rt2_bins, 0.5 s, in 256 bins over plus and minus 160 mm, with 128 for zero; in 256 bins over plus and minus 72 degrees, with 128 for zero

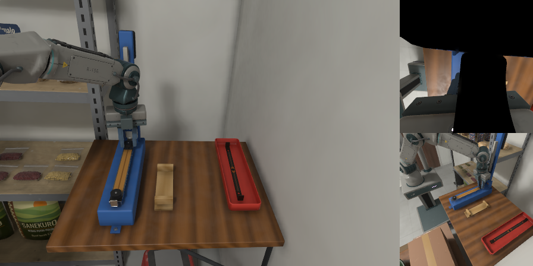R 517 416 89, -1 5 -100, 99 16 0, 25. Base. Camera 636 -307 575, 12 84 -53, 99 -10 7

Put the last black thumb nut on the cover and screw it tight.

0 126 129 128 128 128 35 210 128 128 128
